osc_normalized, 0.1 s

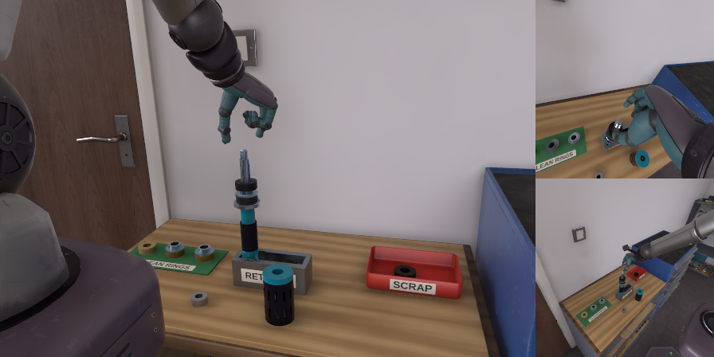R 597 7 316, 24 29 -93, 77 -64 0, 35, tips 15 12 124, 15 81 125, 6 43 75, -10 40 66, -21 39 59. Base. Camera -117 -279 466, 90 31 -30, 31 -95 -5

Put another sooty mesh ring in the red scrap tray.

[0.000, 0.002, 0.000, 0.000, 0.000, 0.000, 0.27, 0.000, 0.000, 0.000, 0.000, 0.000, 0.000, 0.000, 0.000, 0.000, 0.000, 0.000, 0.000, 0.000, 0.000, 0.000, 0.000, 0.000, 0.000]
